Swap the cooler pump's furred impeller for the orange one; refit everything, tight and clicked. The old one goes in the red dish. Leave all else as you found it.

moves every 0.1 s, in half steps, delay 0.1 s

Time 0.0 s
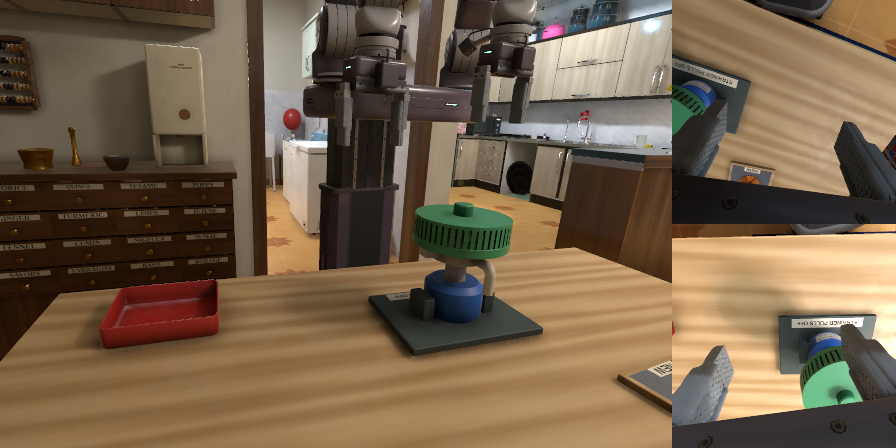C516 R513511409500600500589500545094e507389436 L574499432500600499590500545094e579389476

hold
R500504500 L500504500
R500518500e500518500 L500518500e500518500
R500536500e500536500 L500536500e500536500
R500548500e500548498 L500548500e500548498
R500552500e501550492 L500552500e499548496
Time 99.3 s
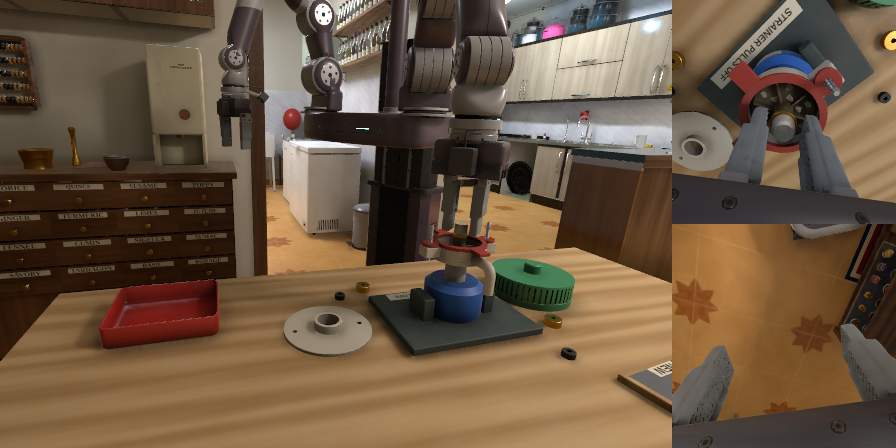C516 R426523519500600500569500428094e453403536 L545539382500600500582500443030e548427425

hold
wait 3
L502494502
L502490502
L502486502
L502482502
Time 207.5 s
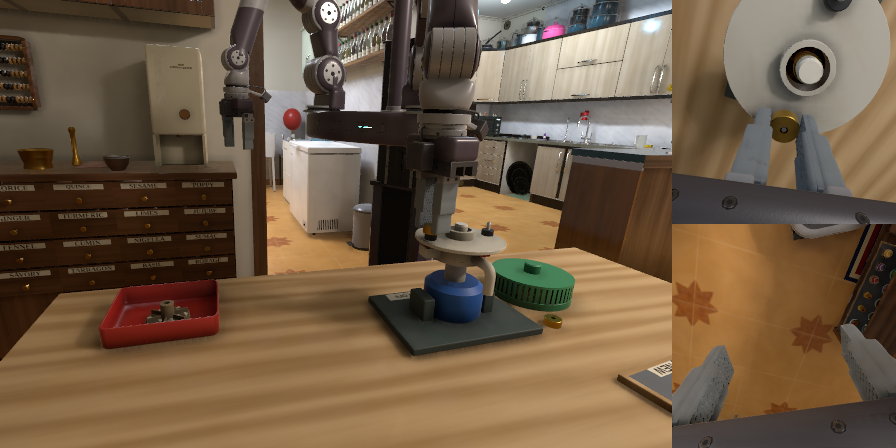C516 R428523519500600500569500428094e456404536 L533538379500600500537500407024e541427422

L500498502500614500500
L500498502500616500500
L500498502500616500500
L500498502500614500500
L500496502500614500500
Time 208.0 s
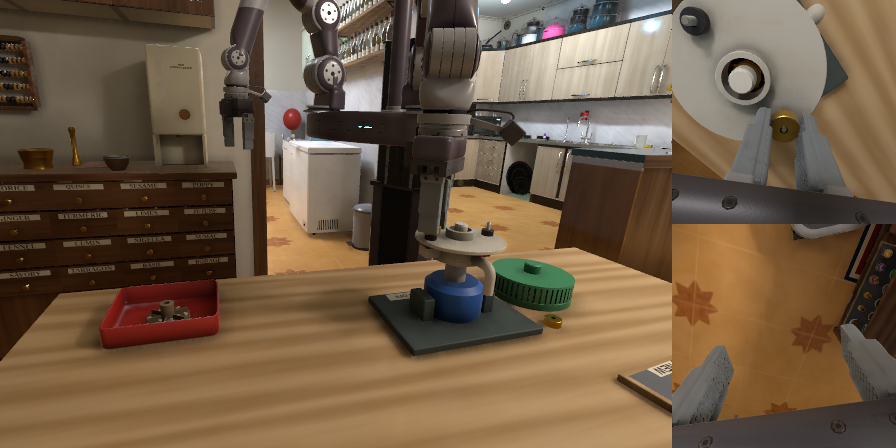C516 R428523519500600500569500428094e456404535 L533538379500600500439500421024e541427422

L500496502500614500500
L500496502500608500500
L500496502500568500500
L500496502500526500500
hold
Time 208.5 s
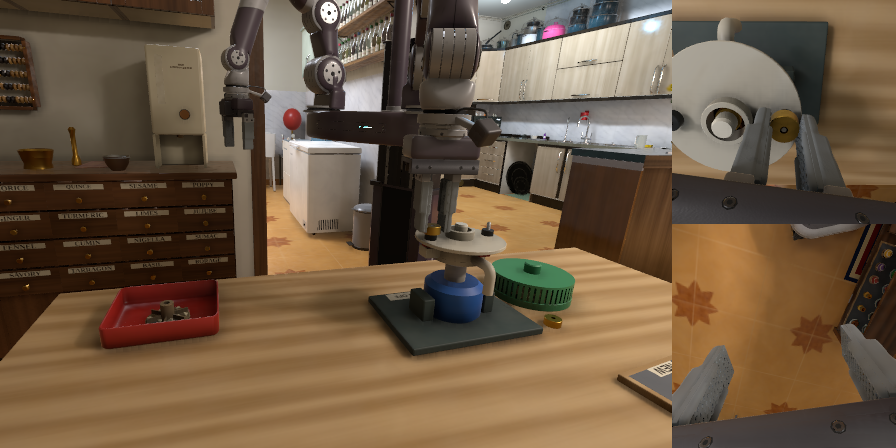C516 R428523519500600500569500428094e456404535 L533538379500600500401500490024e541427423

hold
L500496502500494500510
L500496502500482500509
L500496502500446500500
L502498504500408500500
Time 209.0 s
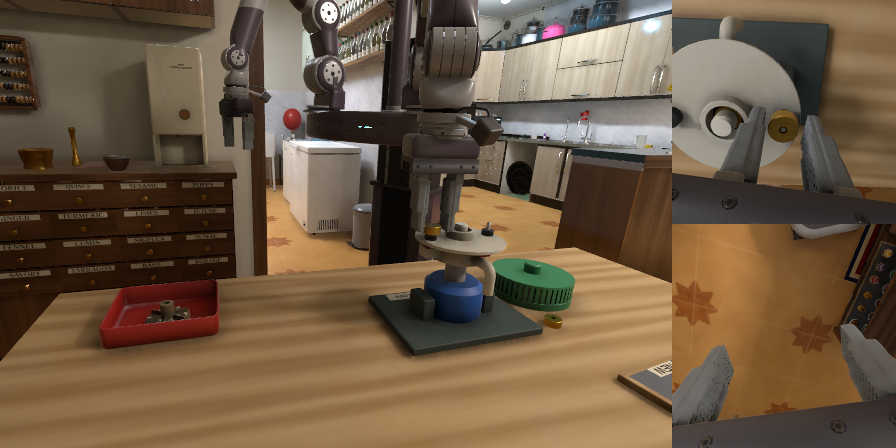C516 R428523519500600500569500428094e456404535 L533538379500600499402500481033e541427423

L502500502500388500500
L502500502500386500500
L500498502500386500500
L500498502500384500500
L500498504500384500500
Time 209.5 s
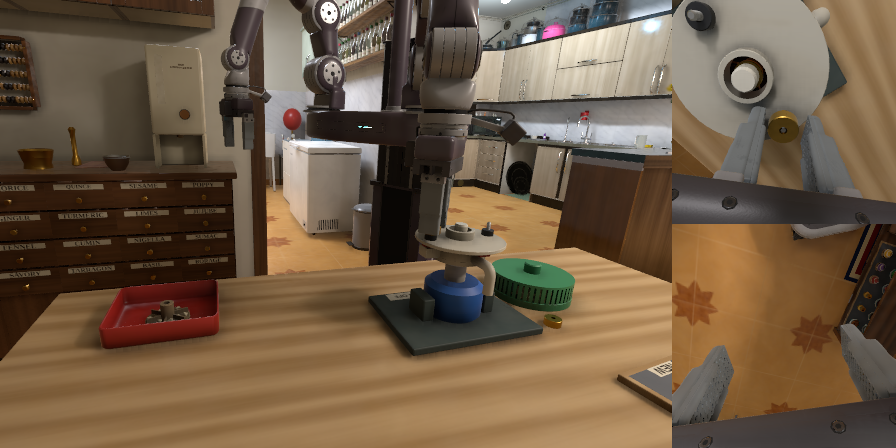C516 R428523519500600500569500428094e456404536 L533538379500600499463499407033e541427423

L500498504500386500500
L500498502500386500500
L500498502500386500500
L500498502500384500500
L500498502500386500500
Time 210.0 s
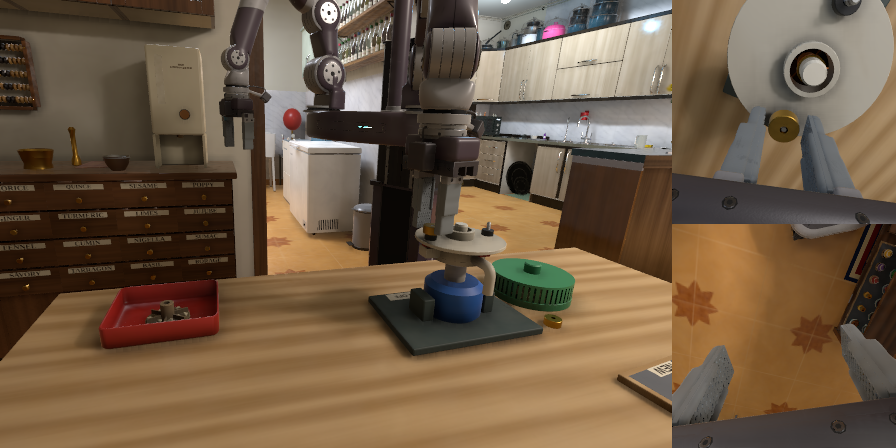C516 R428523519500600500569500428094e456404536 L533538379500600500561500421033e541427423

L502498502500386500500
L502498502500386500500
L500498502500384500500
L500498502500384500500
L500498502500386500500
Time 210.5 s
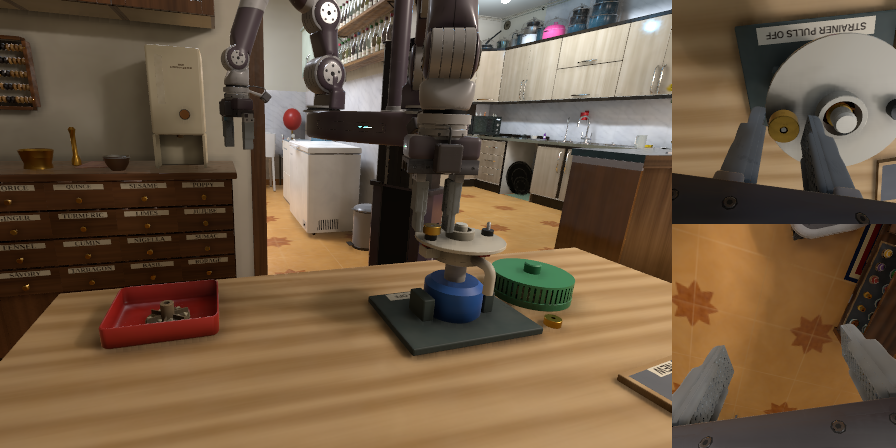C516 R428523519500600500569500428094e456404536 L533538379500600500599500512033e541427422

L500498502500386500500
L500496502498386500500
L502496502498386500500
L502498502500384500500
L500498502500384500500
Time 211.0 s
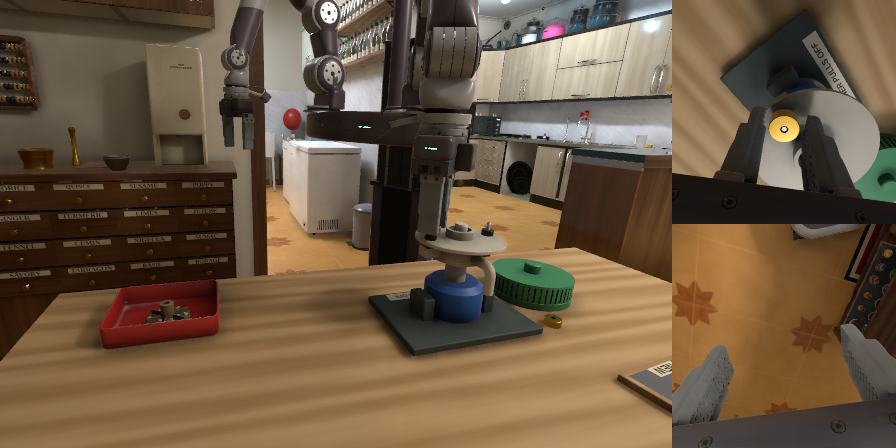C516 R428523519500600500569500428094e456404536 L533538379500600500540500591033e541427423

L500498502500386500500
L500498502500386500500
L500498502500386500500
L500498502498394500467
L500498502498436500500
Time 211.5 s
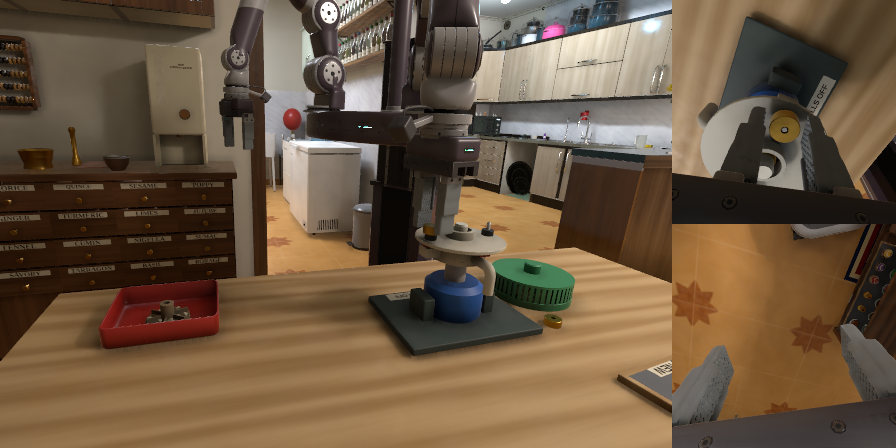C516 R428523519500600500569500428094e456404536 L533538379500600500442500582033e541427422

L500498502500482500500
L502498502500504500500
hold
hold
hold
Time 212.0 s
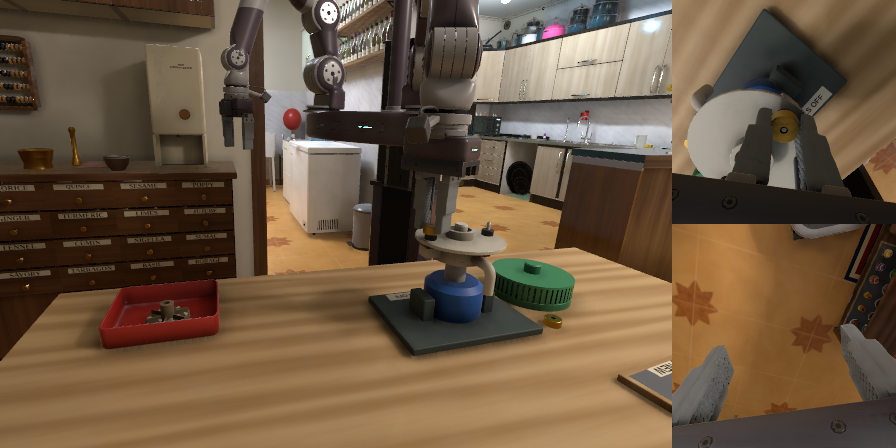C516 R428523519500600500569500428094e456404536 L533538379500600500430500571023e541427423

hold
L502498502500546500500
L502498502500592500500
L502498502500614500500
L502498502500616500500
L502498502500616500500
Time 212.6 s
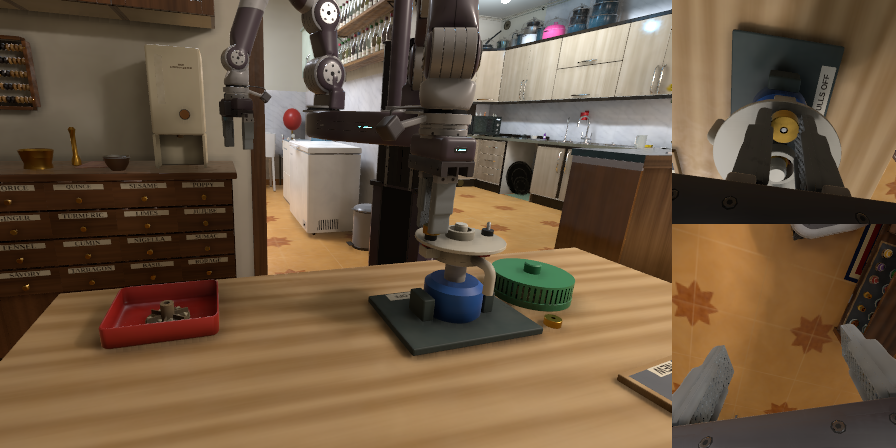C516 R428523519500600500569500428094e456404536 L533538379500600500484500599023e541427423

L502498502500616500500
L502498502500616500500
L502498502500616500500
L502498502500616500500
L502498502500616500500
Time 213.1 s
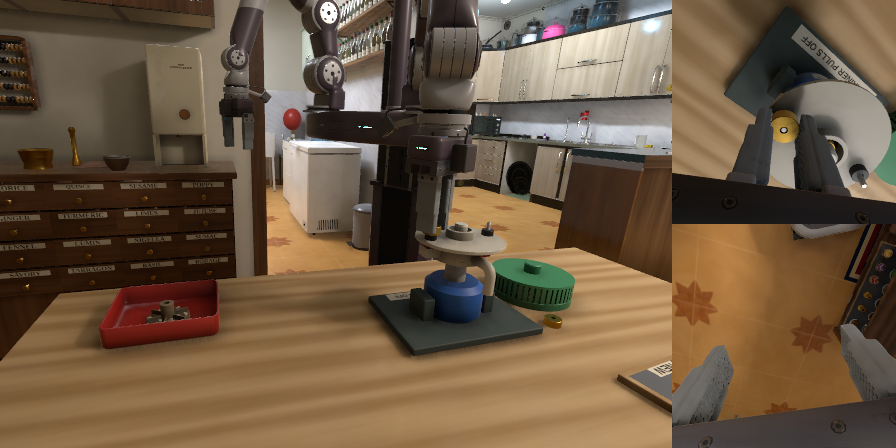C516 R428523519500600500569500428094e456404536 L533538379500600500577500564023e541427423

L502498502500616500500
L502498502500616500500
L502498502500616500500
L502498502500616500500
L500498502500616500500
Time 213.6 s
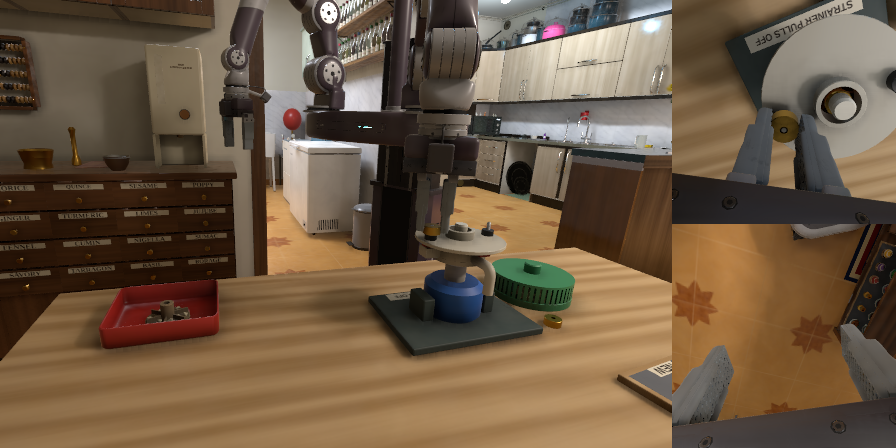C516 R428523519500600500569500428094e456404536 L533538379500600500594500466023e541427423

L500498502500612500500
L500498502500592500500
L500498502500570500500
L500498502500560500500
L500498502500558500500
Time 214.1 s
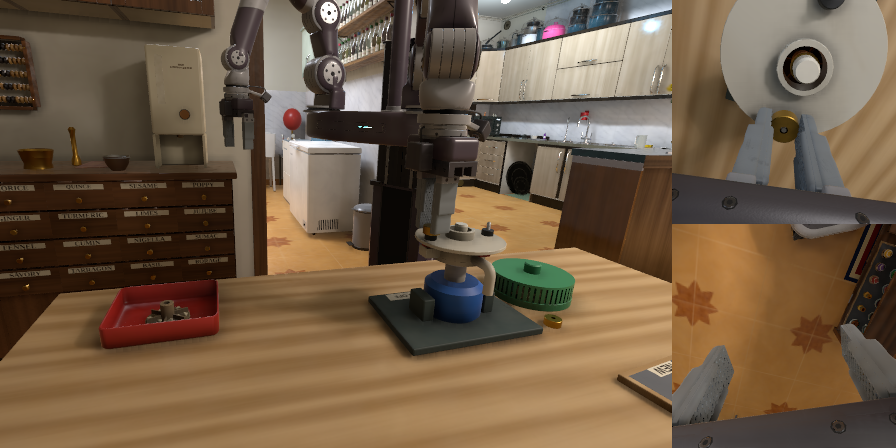C516 R428523519500600500569500428094e456404536 L533538379500600500543500410023e541427423

L500498502500558500500
L500498502500556500500
L500498502500556500500
L500498502500558500500
L500498502500558500500
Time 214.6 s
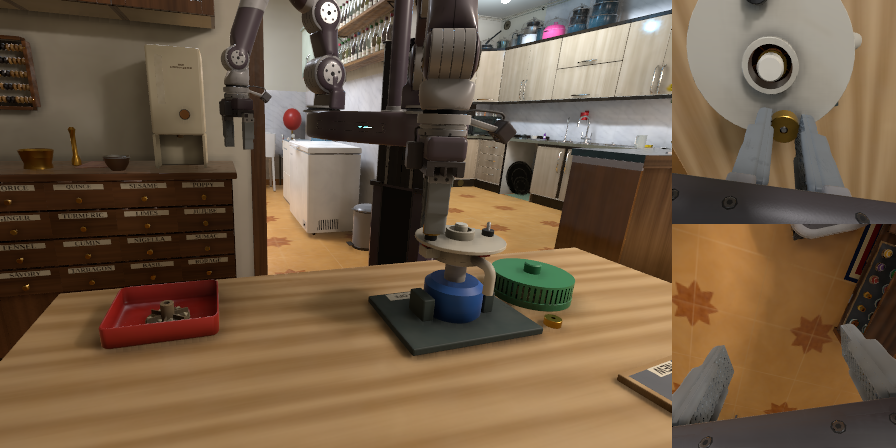C516 R428523519500600500569500428094e456404535 L533538379500600500487500401023e541427423

L500498502500558500500
L500498502500558500500
L500498502500556500500
L500498502500544500500
L500498502500494500500
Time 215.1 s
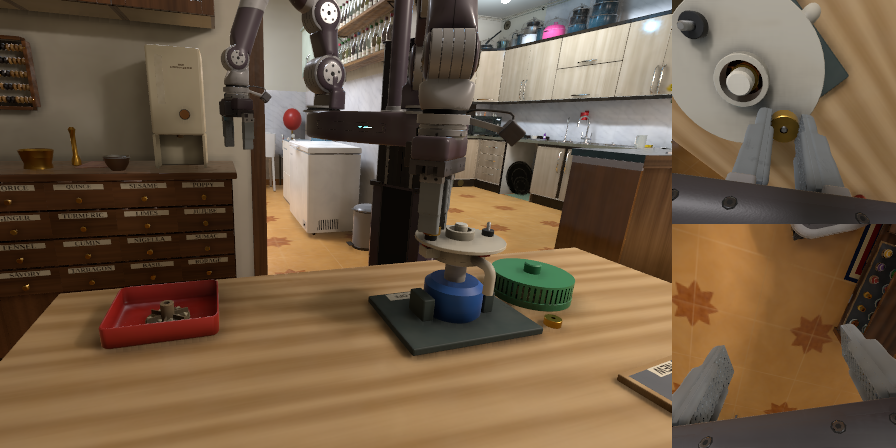C516 R428523519500600500569500428094e456404535 L533538379500600500441500419023e541427423

hold
hold
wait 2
L500498502500504500500
L500498502500512502500
L500498502500520502500
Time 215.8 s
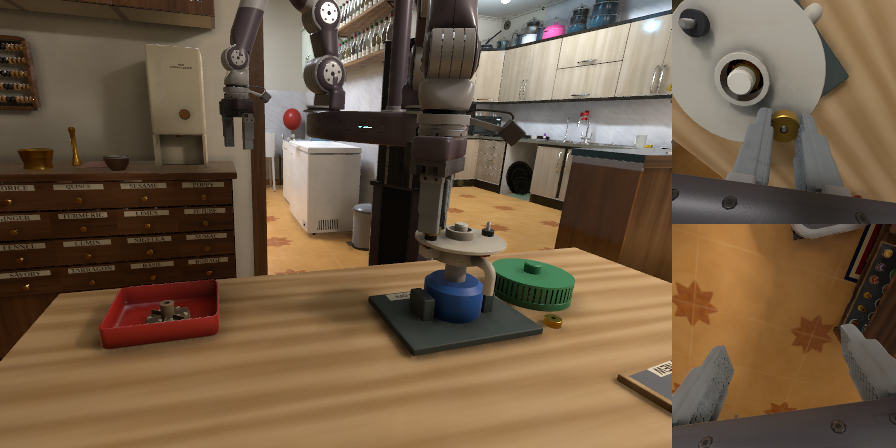C516 R428523519500600500569500428094e456404535 L533538379500600500445500416023e541427423

L500498502500520500500
L500498502500514500500
hold
hold
L500498502500502500511
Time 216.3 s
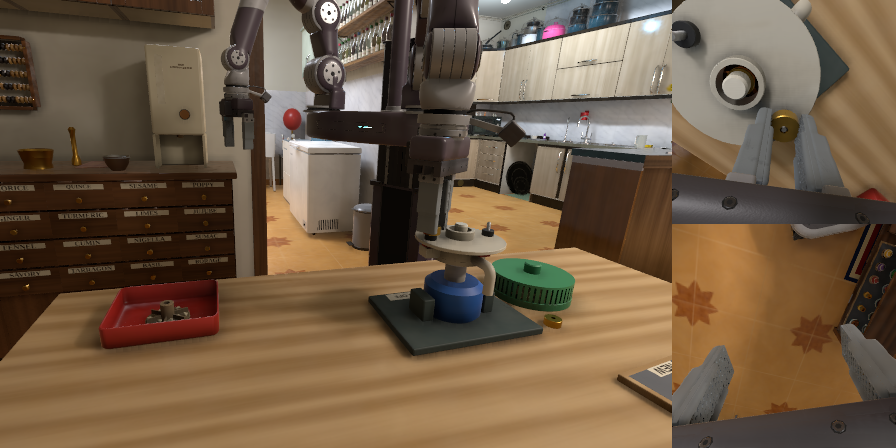C516 R428523519500600500569500428094e456404535 L533538379500600500437500423023e541427422

hold
hold
hold
L502496502
L502482502
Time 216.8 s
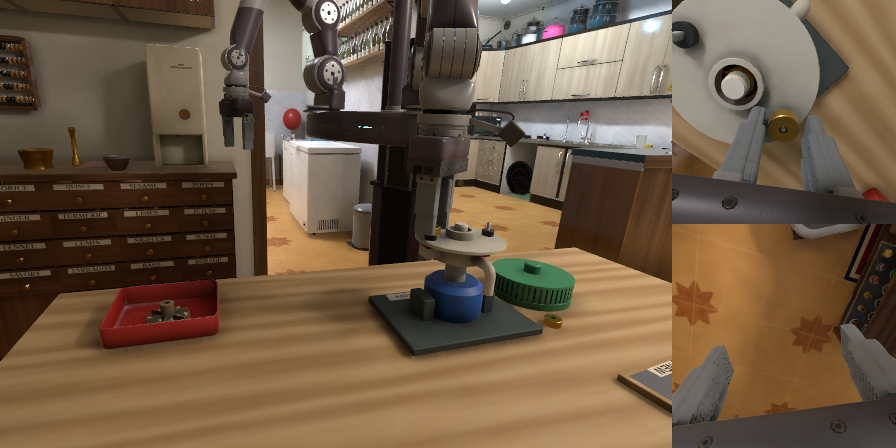C516 R428523519500600500569500428094e456404535 L533538379500600500436500423034e541427422

L504466502500498500500
L514458503500482500500
L532462506500462500500
L558476504500446500500
L580490503500438500500
